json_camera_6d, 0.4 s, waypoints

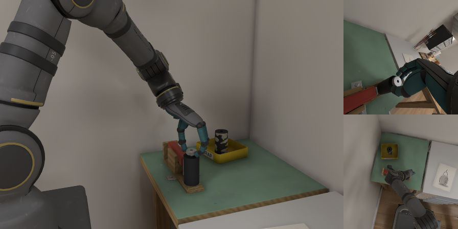R 47 81 750, 2 96 28, 77 16 -62, 28, tips 12 19 104, 20 60 105, 5 60 105. Base. Camera 388, -2 -96 -28
{"arm": {"position": [0.047, 0.081, 0.750], "rotation": [0.643, -0.222, 0.733, 0.765, 0.165, -0.622], "gripper": 0.028, "thumb": [0.012, 0.019, 0.104], "index": [0.020, 0.060, 0.105], "middle": [0.005, 0.060, 0.105]}, "base": [0.000, 0.000, 0.000]}

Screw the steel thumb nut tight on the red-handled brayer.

{"arm": {"position": [0.046, 0.081, 0.750], "rotation": [-0.251, -0.264, 0.931, 0.968, -0.084, 0.237], "gripper": 0.028, "thumb": [0.012, 0.019, 0.104], "index": [0.020, 0.059, 0.105], "middle": [0.005, 0.060, 0.105]}, "base": [0.001, 0.000, 0.001]}
